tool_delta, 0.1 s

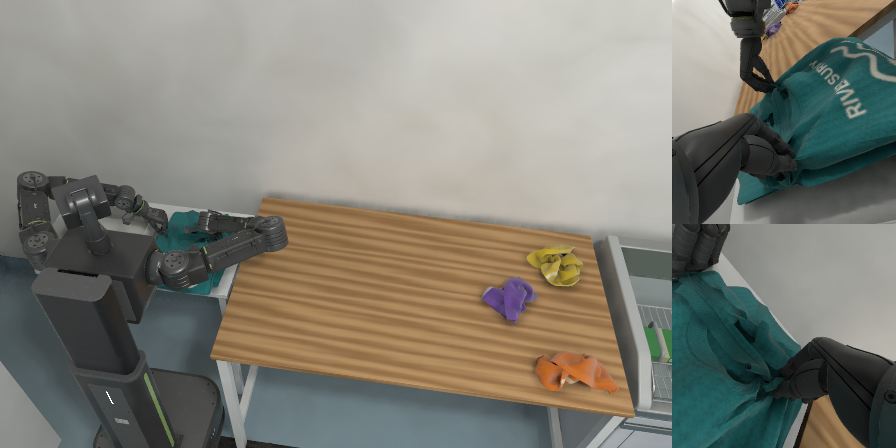R -421 1571 1437, 0 100 0, -8 0 100, 0, tips 10 32 106, 18 42 106, 2 45 108, -10 38 102, -24 40 92. L -616 1570 1451, 0 100 0, -99 0 -10, 0, tips 13 -34 106, 18 -44 106, 4 -33 103, -11 -39 102, -24 -40 92. Base. Camera 1651, 2 72 69, 100 -3 0

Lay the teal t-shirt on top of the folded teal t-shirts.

R497504491500500504501t507539480i496480489m503485492r500500500l500500500 L496500492500500500500t505464480i497521490m500504497l500500500 B500500500
